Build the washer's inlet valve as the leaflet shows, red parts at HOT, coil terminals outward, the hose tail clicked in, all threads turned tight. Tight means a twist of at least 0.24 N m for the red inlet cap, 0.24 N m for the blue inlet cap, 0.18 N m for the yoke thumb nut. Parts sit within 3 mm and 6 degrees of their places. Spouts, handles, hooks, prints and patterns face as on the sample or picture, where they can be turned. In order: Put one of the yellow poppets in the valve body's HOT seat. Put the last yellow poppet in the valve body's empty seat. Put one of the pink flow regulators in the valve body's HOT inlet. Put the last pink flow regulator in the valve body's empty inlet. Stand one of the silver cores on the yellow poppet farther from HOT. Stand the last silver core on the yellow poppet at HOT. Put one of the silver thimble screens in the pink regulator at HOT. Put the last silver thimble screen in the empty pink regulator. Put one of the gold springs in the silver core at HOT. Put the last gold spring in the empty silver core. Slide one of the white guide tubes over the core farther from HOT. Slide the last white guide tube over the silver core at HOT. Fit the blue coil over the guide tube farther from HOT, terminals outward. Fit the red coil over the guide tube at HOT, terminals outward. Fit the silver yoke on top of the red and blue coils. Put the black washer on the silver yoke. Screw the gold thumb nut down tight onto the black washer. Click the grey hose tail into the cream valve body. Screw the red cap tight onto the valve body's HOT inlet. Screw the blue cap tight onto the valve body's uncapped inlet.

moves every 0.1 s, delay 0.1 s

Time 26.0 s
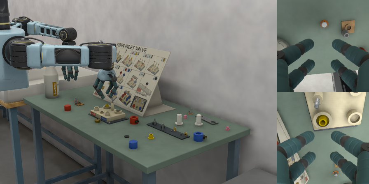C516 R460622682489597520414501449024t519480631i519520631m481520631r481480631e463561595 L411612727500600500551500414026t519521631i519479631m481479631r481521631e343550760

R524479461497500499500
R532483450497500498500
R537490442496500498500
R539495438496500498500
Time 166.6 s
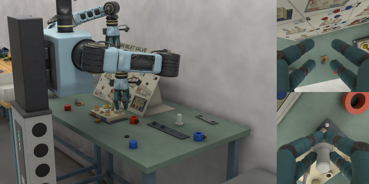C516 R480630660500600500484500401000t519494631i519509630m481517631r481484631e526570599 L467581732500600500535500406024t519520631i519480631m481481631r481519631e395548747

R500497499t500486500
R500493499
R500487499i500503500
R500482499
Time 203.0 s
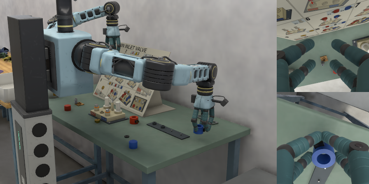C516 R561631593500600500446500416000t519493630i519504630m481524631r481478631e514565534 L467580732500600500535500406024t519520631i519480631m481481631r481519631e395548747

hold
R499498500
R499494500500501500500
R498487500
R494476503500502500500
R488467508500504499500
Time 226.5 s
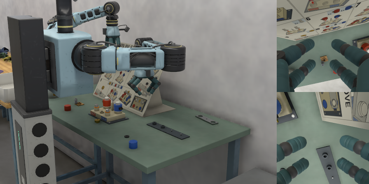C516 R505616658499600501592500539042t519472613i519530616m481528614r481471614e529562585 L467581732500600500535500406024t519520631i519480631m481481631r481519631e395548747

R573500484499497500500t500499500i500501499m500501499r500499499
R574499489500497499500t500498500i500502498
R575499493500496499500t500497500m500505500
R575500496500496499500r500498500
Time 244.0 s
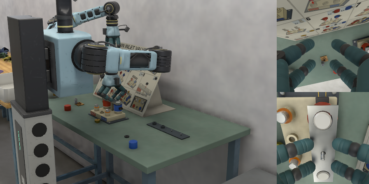C516 R469629670500600499579501562021t519482608i519519608m481519608r481482608e519569613 L467581732500600500535500406024t519520631i519480631m481481631r481519631e395548747

hold
hold
R500500499
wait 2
Rt500505497i500491494m500490494r500509495
Rt500501500i500500501m500501500r500500499
Rt500498500i500502500m500502500r500498500
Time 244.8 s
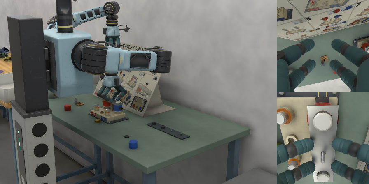C516 R469630670500600500579501562021t519482608i519519608m481519608r481482608e519570613 L467581732500600500535500406024t519520631i519480631m481481631r481519631e395548747

Rt500496500i500504500m500505500r500496500
Rt500493501i500507501m500506501r500494501
Rt500494502r500494502
Rm500503501
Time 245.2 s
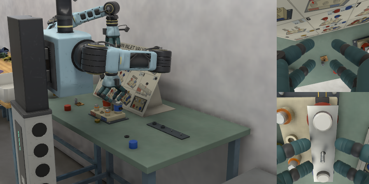C516 R469630670500600500579501562030t519477608i519523609m481523609r481478608e519570613 L467581732500600500535500406024t519520631i519480631m481481631r481519631e395548747

Ri500502501m500502501
Ri500501501
Rr500499501
R499498499
R499496499
R500490498
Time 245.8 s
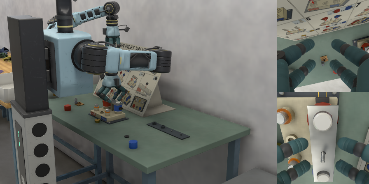C516 R468629670500600499579501562035t519475610i519526610m481526610r481474610e519570613 L467581732500600500535500406024t519520631i519480631m481481631r481519631e395548747

R500483498
R500480498
R499482499
R499487499
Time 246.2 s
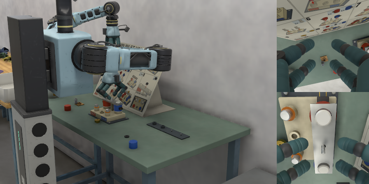C516 R468625670500600500579500562035t519475610i519526610m481526610r481474610e520568613 L467581732500600500535500406024t519520631i519480631m481481631r481519631e395548747

hold
hold
R500498499
hold
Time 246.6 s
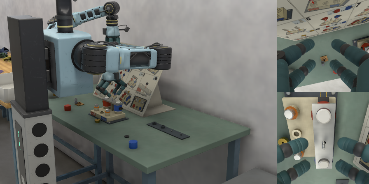C516 R468622670500600499579501562035t519475610i519526610m481526610r481474610e520567613 L467581732500600500535500406024t519520631i519480631m481481631r481519631e395548747

hold
hold
R500500499 B497500500
B488500500
B474500500
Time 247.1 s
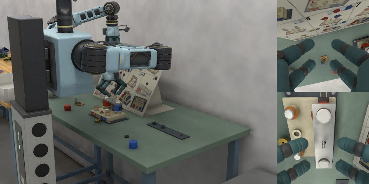C516 R468622670500600499579501562035t519475610i519526610m481526610r481474610e519566613 L466581732500600500535500406024t519520631i519480631m481481631r481519631e395548747

B461500500
B450500500
B443500500
B439500500
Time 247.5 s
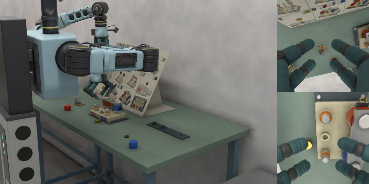C516 R452622660500600500579500562035t519475610i519526610m481526610r481474610e506566606 L450580722500600500535500406024t519520631i519480631m481481631r481519631e381548739

B438500500
B440500499
B446500499
B454500500
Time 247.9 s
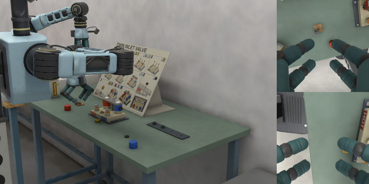C516 R429622647500600500579500561035t519475610i519526610m481526610r481474610e483567592 L427580709500600500535500406024t519520631i519480631m481481631r481519631e359548725

B465500500
B478500500
B491500500
hold
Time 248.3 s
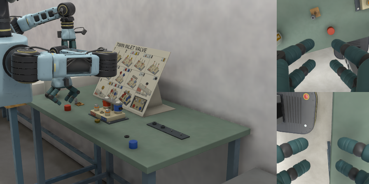C516 R417622640500600500579500561035t519475610i519526610m481526610r481474610e470567584 L415580702501600500535500406024t519520631i519480631m481481631r481519631e346548717

hold
hold
hold
hold
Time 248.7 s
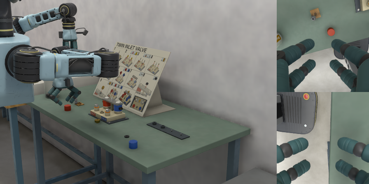C516 R419622641499600499579501561035t519475610i519526610m481526610r481474610e469567584 L417581703500600500535500406024t519520631i519480631m481481631r481519631e345548717

hold
hold
R504500497500501500500t500503499i500496499m500497499r500504499
R509501493500502500500i500494498m500494498r500506498
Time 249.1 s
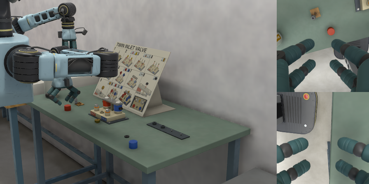C516 R418622640500600499579501561035t519475610i519526610m481526610r481474610e469567584 L416581702500600500535500406024t519520631i519480631m481481631r481519631e345548717

R519503487500505500500i500497499m500497499r500503499
R530505481500508499500t500505497i500494496m500493496r500506496
R541506475499511499500t500501500i500501500m500501500r500499500
R549508471499513499500m500501501
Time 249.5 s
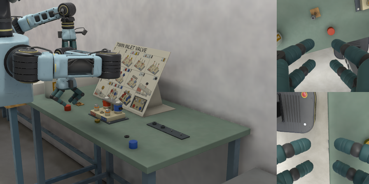C516 R425623636500600500582500557025t519479608i519520608m481520608r481479608e472567579 L416581702500600500535500406024t519520631i519480631m481481631r481519631e345548717

R554509467499515499500t500498502i500502502
R557509466499515499500i500501501r500499501
R558509465498515499500
R558509466498515499500
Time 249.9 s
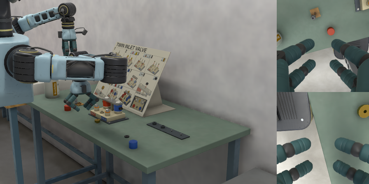C516 R442626626500600499590500543028t519478609i519522609m481522609r481478609e478567562 L416581702500600500535500406024t519520631i519480631m481481631r481519631e345548717

R558509466498516499500
R558509465499516499500
R558510465499516499500
R558510465499515499500
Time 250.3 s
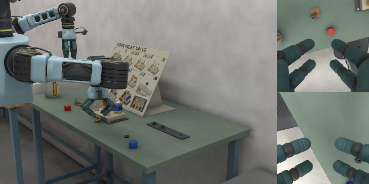C516 R460629616500600497596501527028t519478609i519522609m481522609r481478609e479567545 L416581702500600500535500406024t519520631i519480631m481481631r481519631e345548717

R557512466498515499500
R556513467498515499500
R549517471498513499500
R541519475499511499500
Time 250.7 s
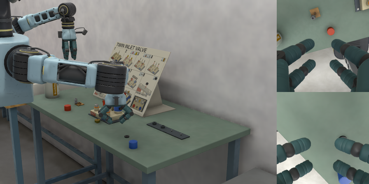C516 R479633605500600496599501511028t519478609i519522609m481522609r481478609e477568533 L416580702500600500535500406024t519520631i519480631m481481631r481519631e345548717

R528519483499508499500
R516516490
R506511495
hold
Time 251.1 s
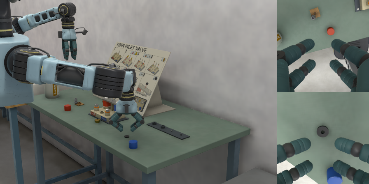C516 R488639600500600494600500502028t519478609i519522609m481522609r481478609e476569529 L417580702500600500535500406024t519520631i519480631m481481631r481519631e345548717

R500502499
hold
hold
R499502499
R498506499
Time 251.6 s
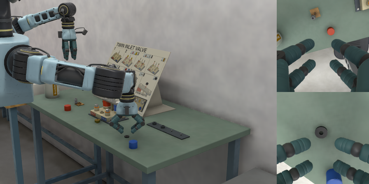C516 R488640599500600494600500502028t519478609i519522609m481522609r481478609e476570528 L417580702500600500535500406024t519520631i519480631m481481631r481519631e345548717

R498512498
R498516498
R498516499
R499513499
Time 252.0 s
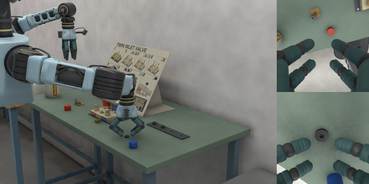C516 R487644599500600494600500502028t519478609i519522609m481522609r481478609e476571529 L416580702500600500535500406024t519520631i519480631m481481631r481519631e345548717

hold
hold
R499501500
hold
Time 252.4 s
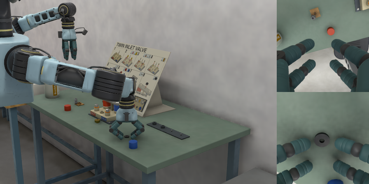C516 R487646599500600494600500502028t519478609i519522609m481522609r481478609e476572529 L416580702500600500535500406024t519520631i519480631m481481631r481519631e345548717

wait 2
R499500499t500505500i500495500m500495500r500505500
R499501499
Rt500505500i500495500m500495500r500505500
Rt500505500i500495500m500495500r500505500
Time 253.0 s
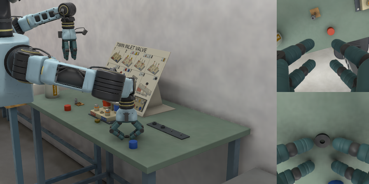C516 R487647599500600494600500502022t519481609i519519609m481519609r481481609e476572529 L416580702500600500535500406024t519520631i519480631m481481631r481519631e345548717

Rt500505500i500495500m500495500r500505500
Rt500505500i500495500m500495500r500505500
Ri500495500m500495500r500505500
Rt500499500i500501500m500495500r500505500
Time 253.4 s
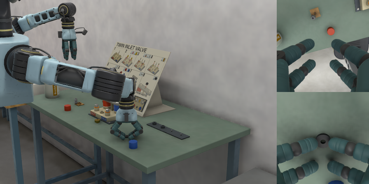C516 R487647599500600495600500502012t519487609i519514609m481513609r481487609e476572529 L416580702500600500535500406024t519520631i519480631m481481631r481519631e345548717

Rm500495500r500505500
Ri500501499m500495500r500505500
Rm500495500r500505500
Rt500501500i500499500m500500499r500500499
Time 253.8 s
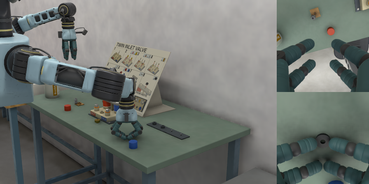C516 R487647599500600495600500502013t519486609i519515609m481508609r481492609e476572529 L417581702500600500535500406024t519520631i519480631m481481631r481519631e345548717

Rt500502499i500497499m500498498r500502498
Rt500503498i500495498m500498497r500502497
Rm500497498r500503498
hold
hold
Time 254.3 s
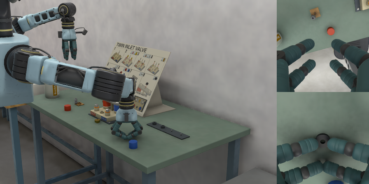C516 R487647599500600495600500502009t519487608i519513608m481507608r481493608e476572529 L416580702500600500535500406024t519520631i519480631m481481631r481519631e345548717

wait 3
R500499499
R500498499
R500496499
R499494500t500502500
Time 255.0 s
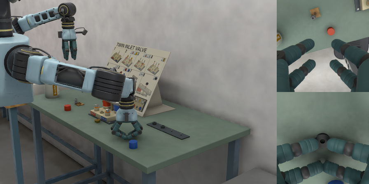C516 R487647599500600494600500502009t519487608i519512608m481506608r481493608e476572529 L416581702500600500535500406024t519520631i519480631m481481631r481519631e345548717

R499490500
R499487500
R499484499t500502499i500497499m500497499r500503499
R500483499
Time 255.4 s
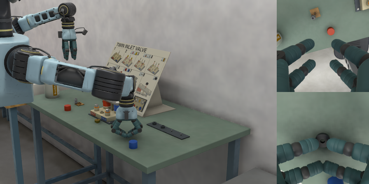C516 R487644599500600495600500502008t519488609i519512608m481506608r481493608e476571529 L417580702500600500535500406024t519520631i519480631m481481631r481519631e345548717

R500486499
R499490499
R499494499
hold
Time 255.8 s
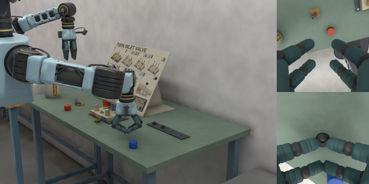C516 R487640599500600495600500502008t519488609i519512609m481506608r481494608e476570528 L416580702500600500535500406024t519520631i519480631m481481631r481519631e345548717

hold
hold
hold
R500494500
R499487501500501500500
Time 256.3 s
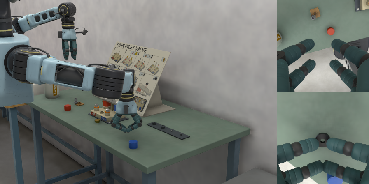C516 R487639599500600494600500502008t519488609i519512609m481506609r481494608e476570528 L417580702500600500535500406024t519520631i519480631m481481631r481519631e345548717

R498475504e502488502
R496464509500503500500
R492458522500504500500
R487458537500506500500
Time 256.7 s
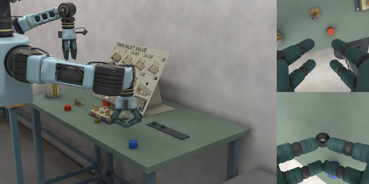C516 R487633600500600495600500501008t519488609i519512609m481506609r481494608e476567528 L417580702500600500535500406024t519520631i519480631m481481631r481519631e345548717

R482467553500508500500
R479477563500509500500
R477488568500510500500
R476494569500510500500
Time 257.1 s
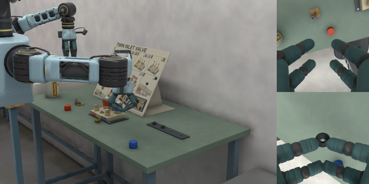C516 R483622615500600494600500493008t519488609i519512609m481506609r481494608e479563542 L417580702500600500535500406024t519520631i519480631m481481631r481519631e345548717

R476497570501511500500
R476499570501511500500
R476500570501511499500
R476501569501510499500
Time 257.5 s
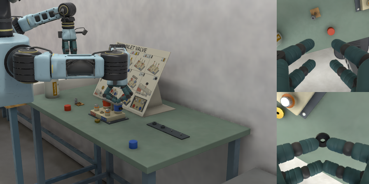C516 R476620637498600494598500481008t519488609i519512609m481506609r481494608e477564564 L416581702500600500535500406024t519520631i519480631m481481631r481519631e345548717

R478503563501509499500
R481504554502508499500
R486506540502506499500
R491507526502504499500
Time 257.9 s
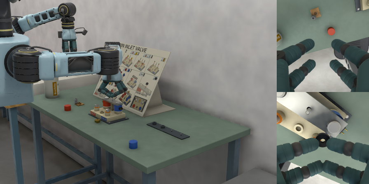C516 R469621658498600493596500471008t519488609i519512609m481506609r481494608e469564585 L416581702500600500535500406024t519520631i519480631m481481631r481519631e345548717

hold
R498503505
hold
hold
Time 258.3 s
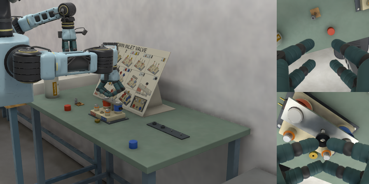C516 R467622665498600495595500468008t519488609i519512609m481506609r481494608e464565591 L416581702500600500535500406024t519520631i519480631m481481631r481519631e345548717

R500500499
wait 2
R500501498
R501502498
R501503498
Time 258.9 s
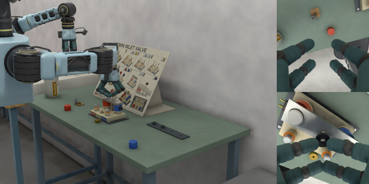C516 R467623665499600495595500468008t519488609i519512609m481506609r481494608e464565591 L416581702500600500535500406024t519520631i519480631m481481631r481519631e345548717

hold
R500502498
R499502498
R499502498
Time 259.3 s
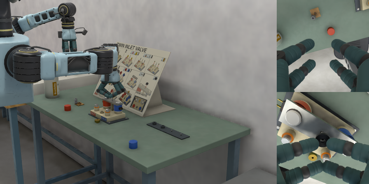C516 R468624665499600495595500468008t519488609i519512609m481506609r481494608e464565591 L416581702500600500535500406024t519520631i519480631m481481631r481519631e345548717

R499502498
R500502499
R500502499
hold
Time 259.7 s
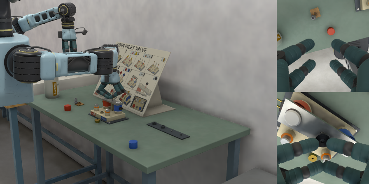C516 R467625665499600495595500468008t519488609i519512609m481506609r481494608e464566591 L416581702500600500535500406024t519520631i519480631m481481631r481519631e345548717

hold
hold
R500501498
R500503498
R499506498
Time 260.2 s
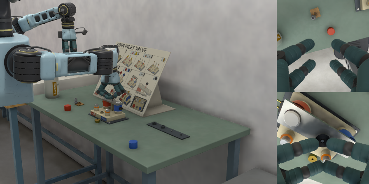C516 R467625665499600495595500468008t519488609i519512609m481506609r481494608e464566591 L416581702500600500535500406024t519520631i519480631m481481631r481519631e345548717

R499508499
R499508499
R500506499
hold
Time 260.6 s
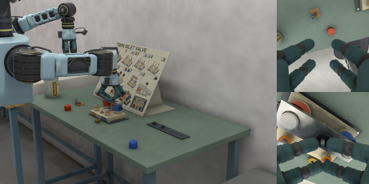C516 R467627665499600495595500468008t519488609i519512609m481506609r481494608e464567591 L416581702500600500535500406024t519520631i519480631m481481631r481519631e345548717

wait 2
R499500498
hold
Ri500498499m500498499r500502499
Rt500500501i500499500m500501500r500501500
Rt500498500i500502500m500502500r500498500
Rt500495500i500505500m500504500r500495500
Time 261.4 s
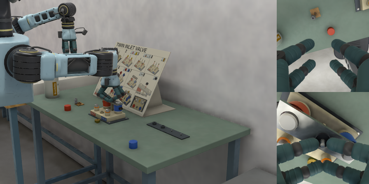C516 R467628665499600495595500468008t519488609i519512609m481507609r481493609e464567591 L416581702500600500535500406024t519520631i519480631m481481631r481519631e345548717

Rt500491500i500509500m500511500r500488500
Rt500494500i500507500
Rt500498500i500503500
Rm500504500
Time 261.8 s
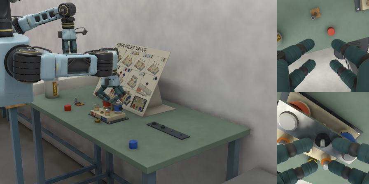C516 R467629665499600495595500468023t519480609i519519609m481516609r481484609e464568591 L416581702500600500535500406024t519520631i519480631m481481631r481519631e345548717

R500498499m500502500
R500495499
R500490499
R500483498
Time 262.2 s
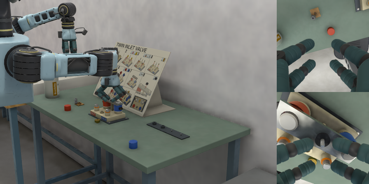C516 R467628665499600495595500468022t519481609i519519609m481519609r481481609e464567591 L416581702500600500535500406024t519520631i519480631m481481631r481519631e345548717

R500480498
R499481498
R499486499
hold
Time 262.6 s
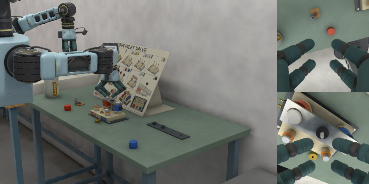C516 R467622665499600495595500468022t519481609i519519609m481519609r481481609e464565591 L416581702500600500535500406024t519520631i519480631m481481631r481519631e345548717

hold
hold
R500499498
hold
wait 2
